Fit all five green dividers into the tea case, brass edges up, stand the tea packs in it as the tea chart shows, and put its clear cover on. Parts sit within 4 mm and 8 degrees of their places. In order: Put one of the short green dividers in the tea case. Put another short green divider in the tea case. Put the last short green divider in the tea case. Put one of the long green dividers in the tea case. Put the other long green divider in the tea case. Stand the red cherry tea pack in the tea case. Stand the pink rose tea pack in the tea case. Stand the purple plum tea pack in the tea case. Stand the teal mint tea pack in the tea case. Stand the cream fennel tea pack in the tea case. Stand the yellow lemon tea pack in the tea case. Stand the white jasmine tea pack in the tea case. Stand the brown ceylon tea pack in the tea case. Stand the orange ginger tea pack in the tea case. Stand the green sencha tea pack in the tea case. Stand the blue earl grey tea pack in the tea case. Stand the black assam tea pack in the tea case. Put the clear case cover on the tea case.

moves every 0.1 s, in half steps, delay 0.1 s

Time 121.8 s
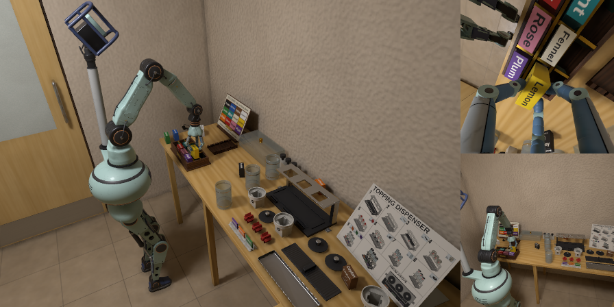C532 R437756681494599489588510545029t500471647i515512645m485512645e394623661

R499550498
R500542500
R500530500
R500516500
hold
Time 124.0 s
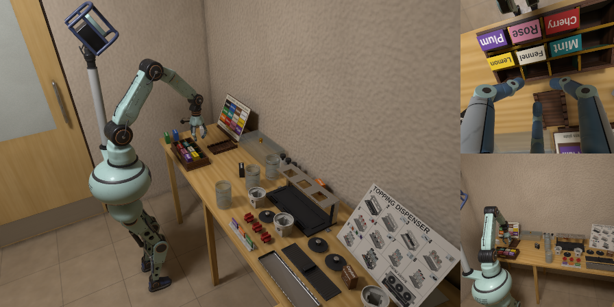C532 R438747711497600492513508599048t500467647i527516646m472516647e391627672

R497498602507424504500i501500500
R496504603507422504500
R494508604507422502500
R491510602507422502500
R492510604504422501500
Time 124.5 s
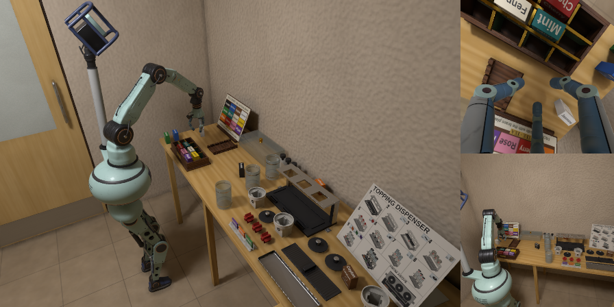C532 R437748736498600495450503586049t500467647i528516646m472516647e392634683

R494510605504422501500
R496510605506424500500
R497514607506424500500
R499520600506424500500
R499528592506424500500
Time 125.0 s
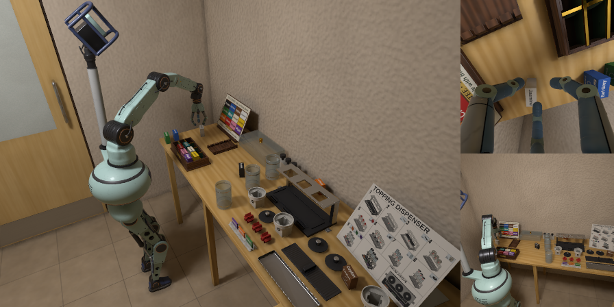C532 R436751764499600497405500531049t500467647i528516646m472516647e391651698

R499536565504434499500
R501540539504448499500
R500528516504472499500
hold
R500500500
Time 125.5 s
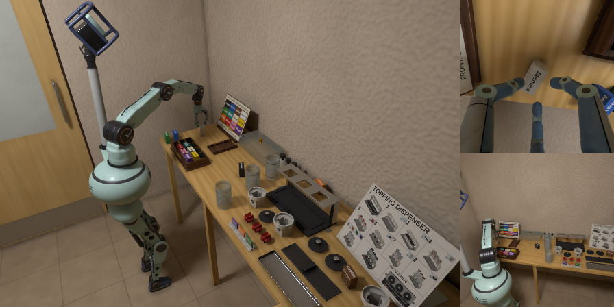C532 R436759777500600500401500486049t500467647i528516646m472516647e392669707

hold
R500500500500500500500
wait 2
R502520501t500495500i505503500m495503500
R502540501
R502546501m496502500
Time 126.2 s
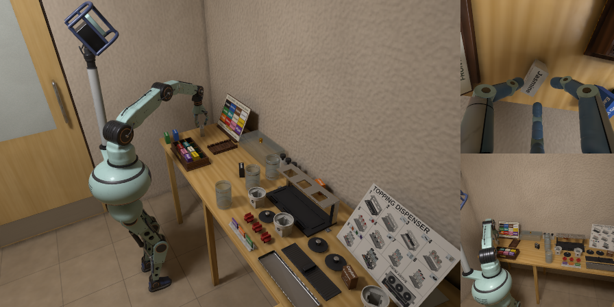C532 R436762777500600500401500486054t500465647i530517646m470518647e392670708

R501536502
R500520500
hold
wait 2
R500502500t500506500i496498500m504497500
hold
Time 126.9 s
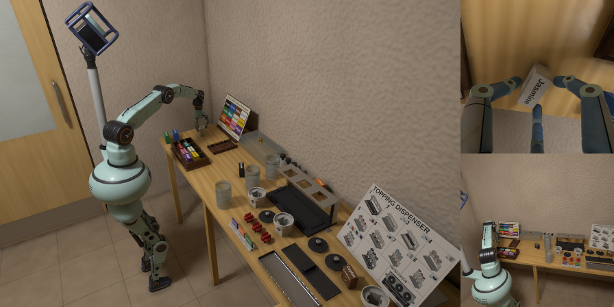C532 R437768777500600500401500486060t500463647i533519646m467519647e393675709

R500502500t500506500i496498500m504498500
R500502500t500506500i496498500m504498500
R500504500t500506500i496498500m504498500
Rt500506500i496498500m504498500
R500502500t500501500i496498500m500499500
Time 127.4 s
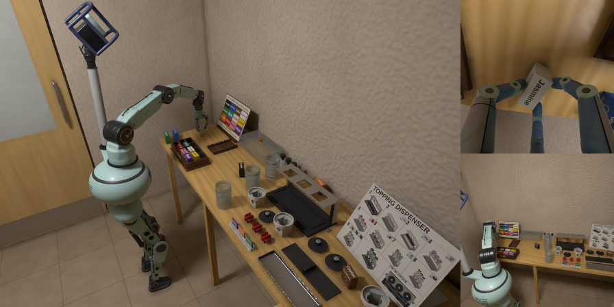C532 R437769777500600500401500486044t500472647i527516646m474516647e393675709

Rt500500499i496497500m499500500
Ri496497500
R500496500i496497500
R500474500i499499500m501499500
R499452498500506500500t500505498i496497498m506496498
R501440487500528500500t500509497i492494496m510494496
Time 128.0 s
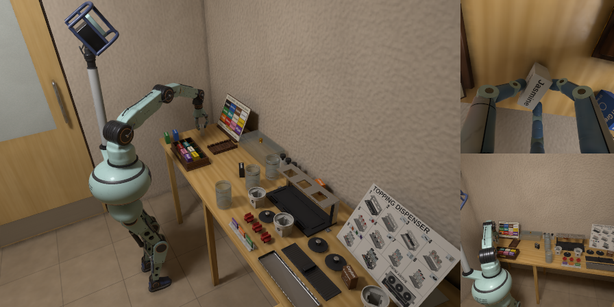C532 R437764777500600500401500488041t500471647i523514647m474515647e392671708

R503438474499550502500t500510497i490493495m511493496
R506440455497564503500t500510497m507495497
R509446435497570503500m506495498
R510450423497572503500i495494498m505494498
R510456416497572503500i496494498
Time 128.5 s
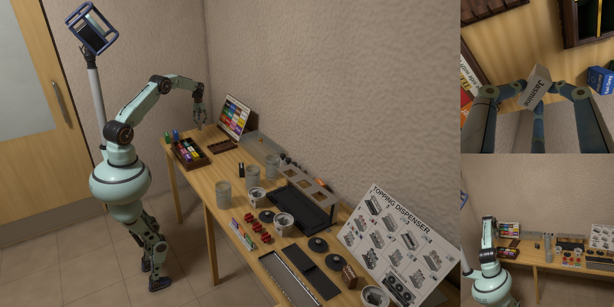C532 R438748763498600499410499544033t500473646i518514645m481514645e392652698

R509466414494570502500
R509472412494572502500
R509482412494572502500
R509488412494572502500i496493498m503494498
R510492410494572502500
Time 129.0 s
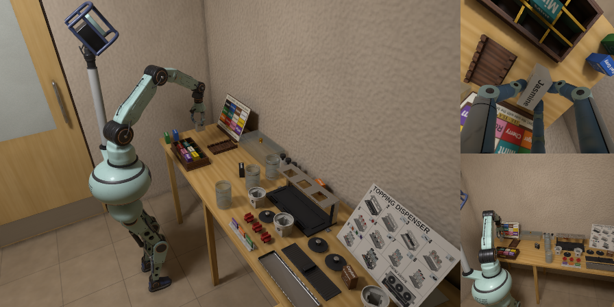C532 R440742742496600498451500587033t500472646i518514645m481514645e392638687

R512494407494572502500
R512494407494570502500
R513494405492568502500
R514494403492568500500i497493498m503493498
R514494403492568500500
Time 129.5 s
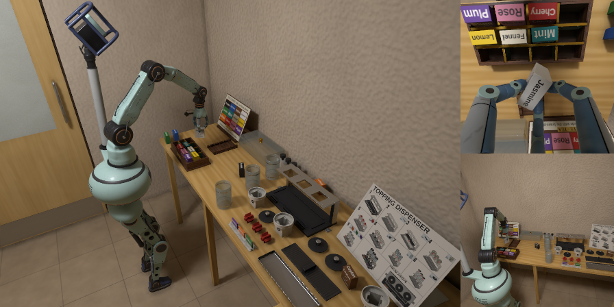C532 R443740717493600497516504599033t500472646i518513645m481513645e392628674

R513496405492570500500
R512502409492570500500
R514510415492570500500
R512518424492568500500
R510526445491558498500
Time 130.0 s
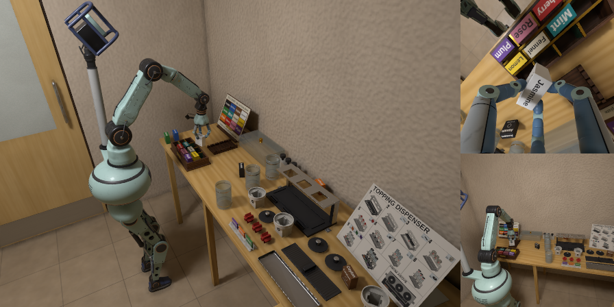C532 R446742690490599496577510562033t500472647i518513645m481513645e394623660

R505530467491546498500
R503522487496526499500
Ri498492498m502493498
R500500500500500500500i494494497m505495498
hold
hold
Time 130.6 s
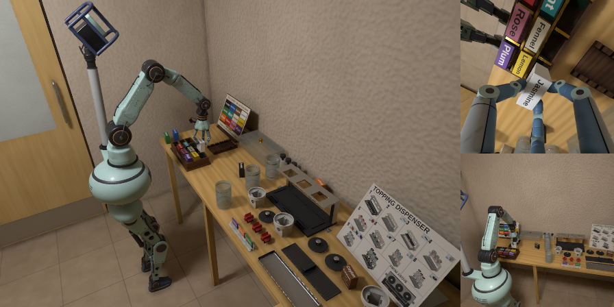C532 R447746686490599495589512544033t500472647i518513645m481513645e396624660

hold
hold
R498514499500498500500
R498528499501496498500
R500538500
R500542500
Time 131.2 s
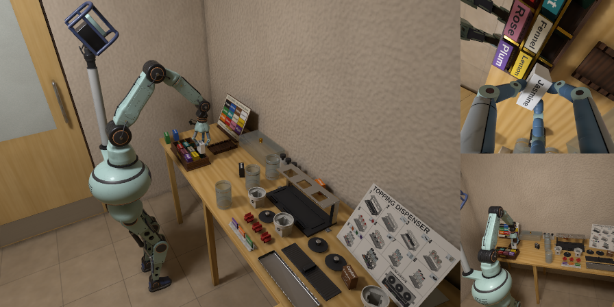C532 R447751686491599495588510546032t500472647i517513645m482513645e398626661

R499546498
R500546500
R498546501
R498542501
R499536498
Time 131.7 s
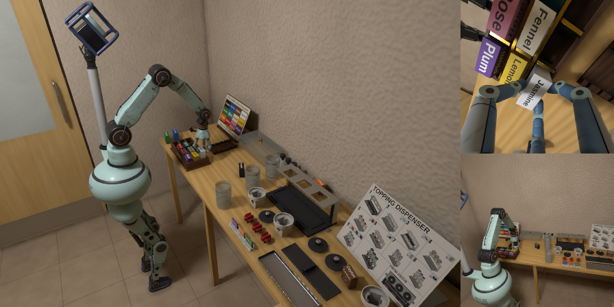C532 R446763685491599495588511546032t500472647i517513645m482513645e404632664

R499526498
R500514500
hold
Ri497494498m503495498
hold
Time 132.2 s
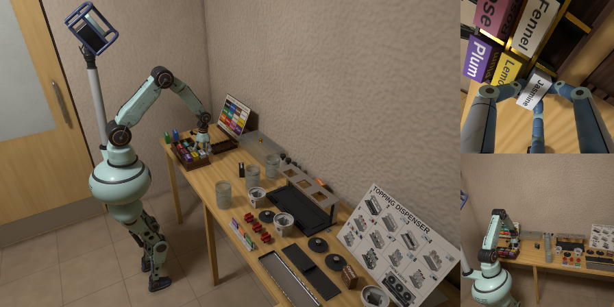C532 R446767685491600495588510546032t500472647i517513644m482513644e405634665

hold
Rt500505498i498497499m502498499
Rt500501500i500500501m500500501
R502504501t500498500i502501500m498501500
R502500501t500496500i504502501m496502501
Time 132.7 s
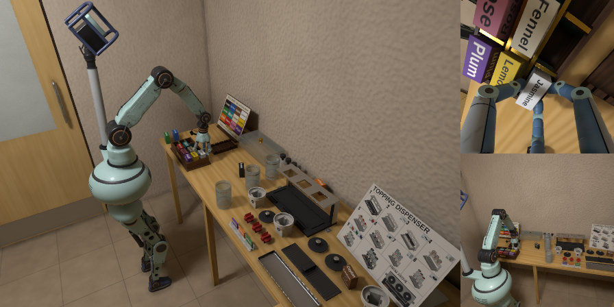C532 R446767685491600495588510546033t500470647i517513644m481513644e405634665

R502478501
R501452498i504502501
R506432484m498501500
R517424464500502500500t500501500i504502500m498501500
R532426437i505501501m496501501
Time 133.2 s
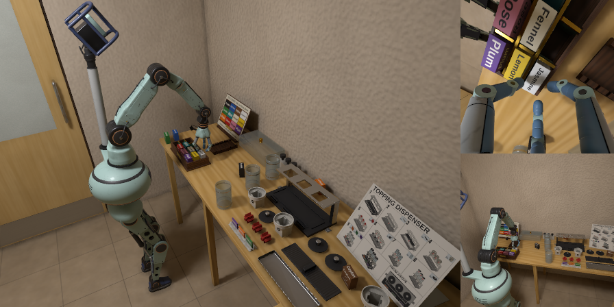C532 R448753682491600496589510545042t500467647i522516645m477515645e400627660

R544436413500502500500i505501501m496501501
R551446399499506498500i504500501m496501501
R555456393499508496500
R557466391499512496500
R554476387501514496500
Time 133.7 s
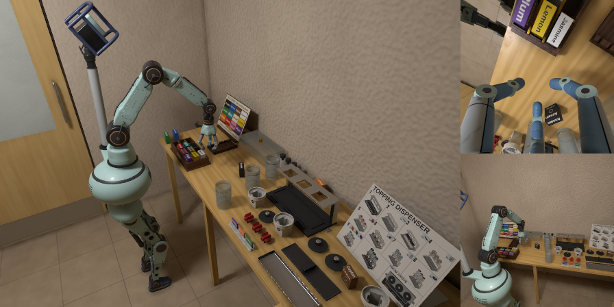C532 R460740658493600497591508541047t500468647i527516646m473516646e399622648

R552478388501510496500
R548478391499508496500
R541480408
R531486427498504499500i501500501
R518492460
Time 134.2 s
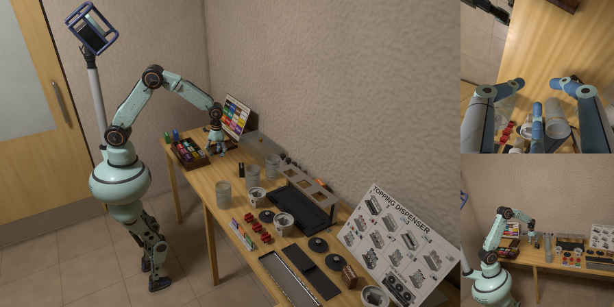C532 R473734630495600498594505534048t500468647i527516646m473516646e402623635

R505498488i501500500
hold
hold
R500500500
hold
B499498500
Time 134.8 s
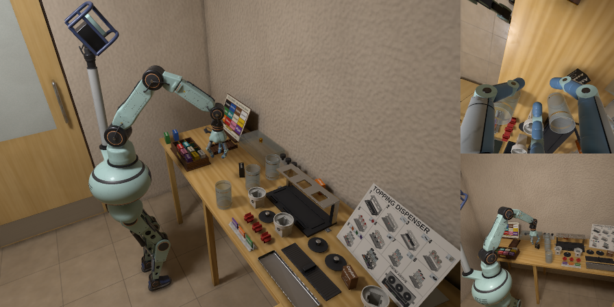C532 R474734626496600497594505533048t500468647i528516646m473516646e403624633

B499495500
B500492500
B500488500
B499485500
B499482500
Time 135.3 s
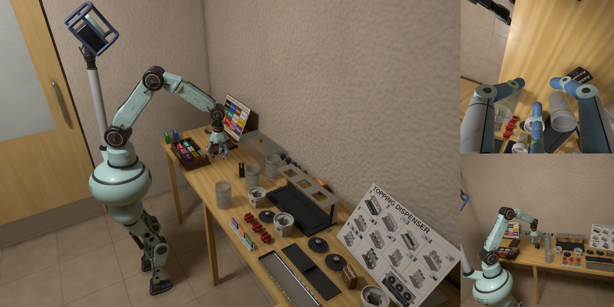C532 R476734623496600497594505533048t500468647i528516646m473516646e405624628

B499479500
B499475500
B499473500
B499471500
B499469500
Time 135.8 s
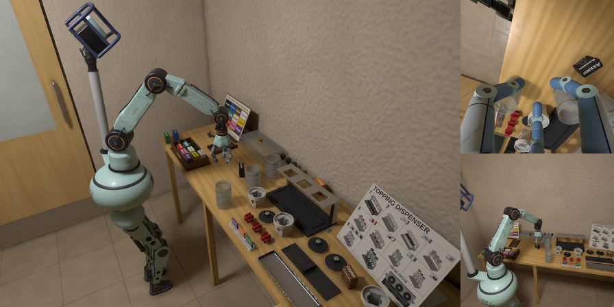C532 R480734613496600497594505533048t500468647i528516646m473516646e410624619

B498466500
B498465500
B498463500
B499462500
B499462499
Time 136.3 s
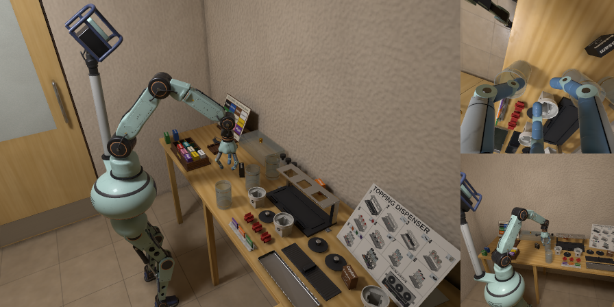C532 R489734594496600497594505533048t500468647i528516646m473516646e419624598

B498462499
B498461500
B498461500
B498461500
B498462500
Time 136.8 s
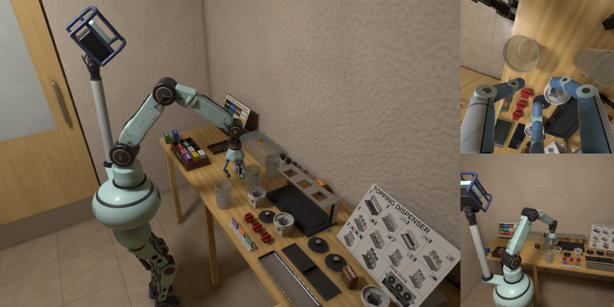C532 R497734576496600497594505533048t500468647i528516646m473516646e426624583

B499464500
B499465500
B499466500
B498468500
B498470500
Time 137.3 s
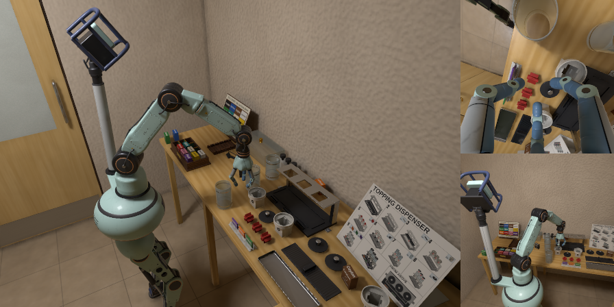C532 R506734557496600497594505533048t500468647i528516646m473516646e436624562

B499473500
B499476500
B499478500
B499481500
B499484500
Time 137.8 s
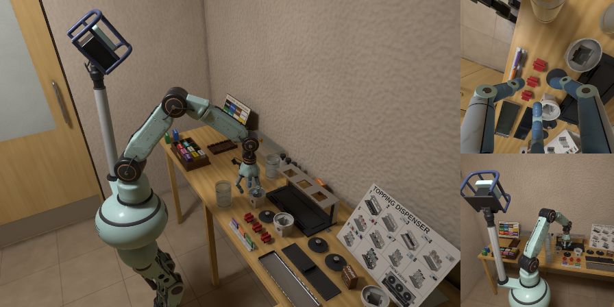C532 R512734545496600497594505533048t500468647i528516646m473516646e441624550

B500488500
B500491500
B500494500
hold
B502497500
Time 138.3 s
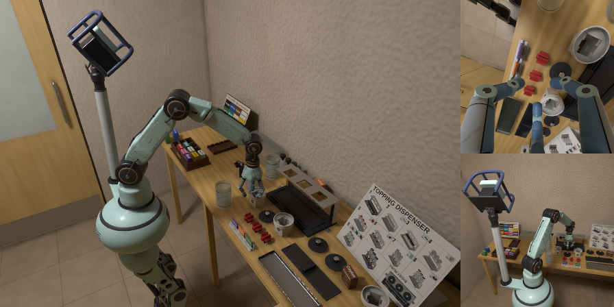C532 R514734540496600497594505533048t500468647i528516646m473516646e443624546

B506493500
B511487500
B516481500
B520476500
B523473500
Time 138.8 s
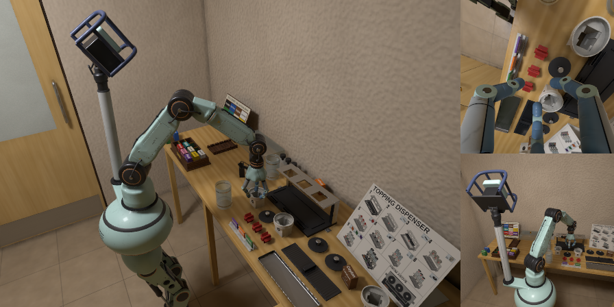C532 R522734537496600497594505533048t500468647i528516646m473516646e453624542

B526470500
B528467500
B529465500
B530463500
B531463500
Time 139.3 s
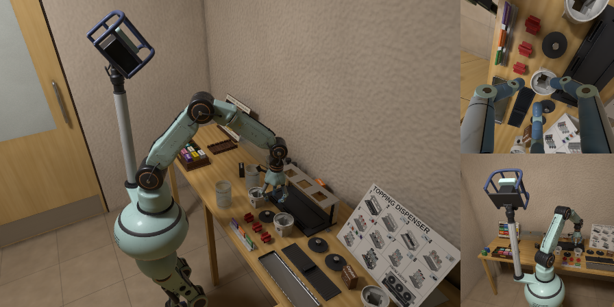C532 R540734529496600497594505533048t500468647i528516646m473516646e470624535

B530464500
B529467500
B527469500
B524472500
B521475500
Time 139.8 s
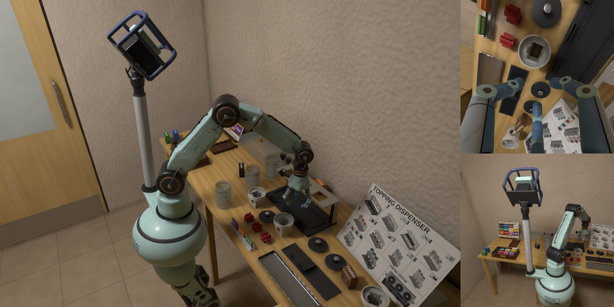C532 R565734519495600497594505533048t500468647i528516646m473516646e497624524

B517480500
B513484500
B508490500
hold
hold
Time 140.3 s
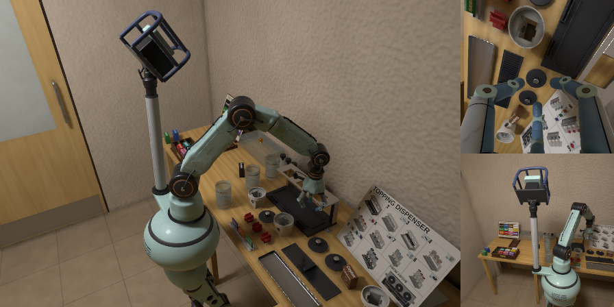C532 R576734514495600497594505533048t500468647i528516646m473516646e505624521

hold
hold
hold
R518508466
R533514431500502500500
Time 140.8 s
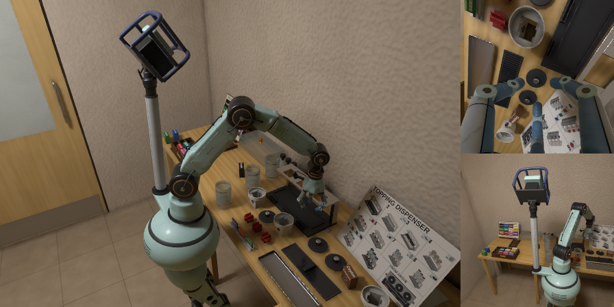C532 R576734514496600497594505533048t500468647i528516646m473516646e505624521

R543520403501508498500
R552524390503514495500
R556528387503514495500
R559532390501512496500
R559534390501508496500
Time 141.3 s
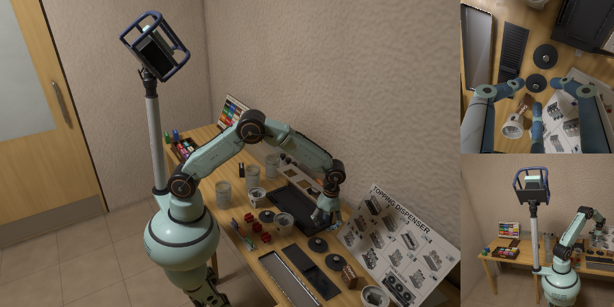C532 R587739489497600500597503525048t500468647i528516646m473516646e515635508

R559538390501506496500
R555548393499504496500
R551556401
R538562427
R525560456499502498500
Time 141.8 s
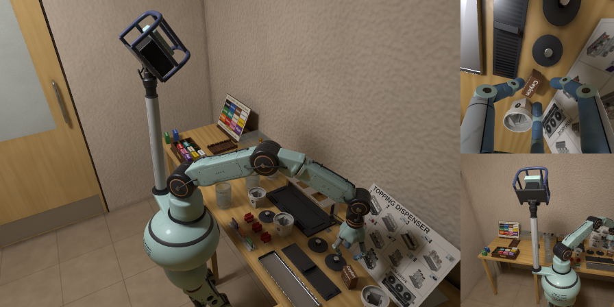C532 R602751460499600500598501520048t500468647i528516646m473516646e526660492

R514538482
hold
hold
R500500500
hold
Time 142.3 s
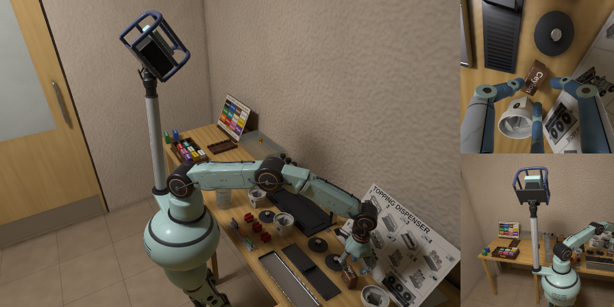C532 R605759454499600500598500519048t500468647i528516646m473516646e529671488

hold
hold
R501520498t500494500i505503500m495503501
R503540495
R503546495
R502538499m498501500
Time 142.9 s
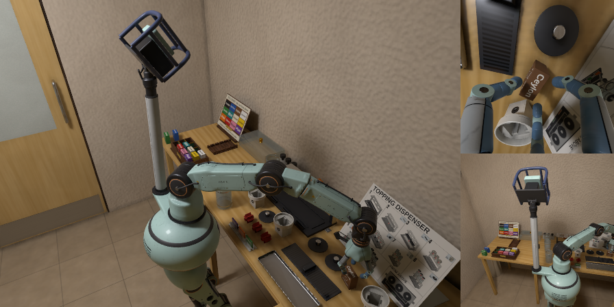C532 R605764454500600500598500519058t500463647i532518647m469519647e530674487

R500522500499500498500
hold
R500500500
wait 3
Rt500506500i496498500m505497500
R500502500
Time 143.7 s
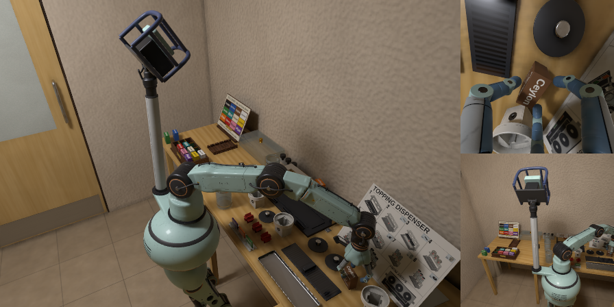C532 R606768454500600500598500519060t500462647i533519647m468519647e530676487

Rt500506500i496498500
R500504500t500506500i496498500m505497500
Rt500506500i496498500m505497500
R500502500t500506500i496498500m505497500
R500502500t500501500i496497500m501499500
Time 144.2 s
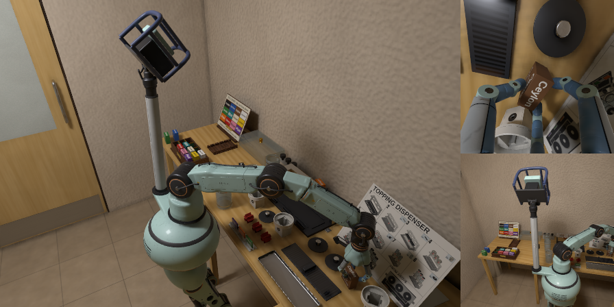C532 R606769454500600500598500519044t500472647i527516647m475515647e531677487

Ri496497500
R500500500t500500499i496497500
R500494500i495497500
R500474500i495497499
R497452503i495496500
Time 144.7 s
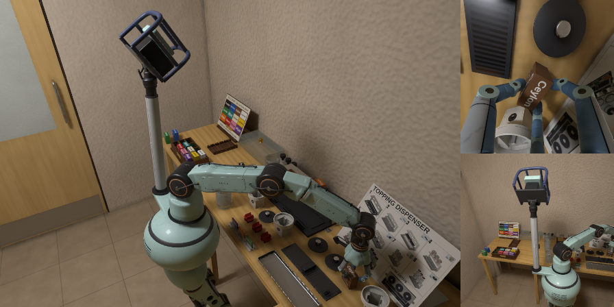C532 R606768454500600500598500519041t500470647i523514647m475515647e530675487

R490436515t500503499i497497499m503497499
R480430533t500507498i494495497m508495497
R464434558t500511497i491493495m511493496
R450442580501498502500t500511496i491493495
R440450596t500512496i493492496m506494497
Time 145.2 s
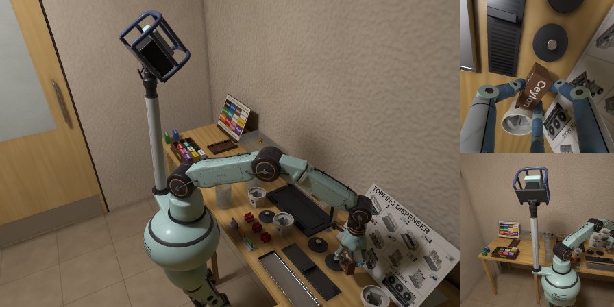C532 R600752463501600500598499519033t500471647i518513646m481513645e524652495

R435458601499498502500t500511496i495492497m503494498
R435466603i496491497
R434470606501498504500
R433472604501498504500i496490497m501493498
R433474604501496504500
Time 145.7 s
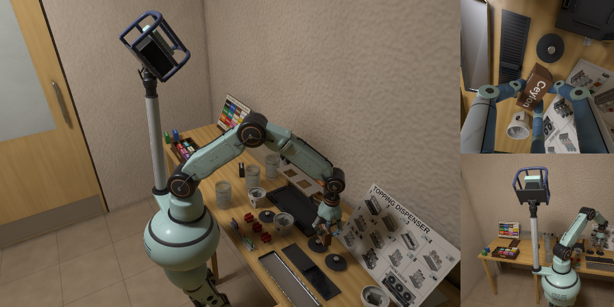C532 R585742488500600499598500521031t500472647i517512645m483512645e513633508

R434478606
R434480606501496502500i497491498m501493499
R433480604501496504500
R433480604501496504500
R433482604499496504500i498490497m500493499
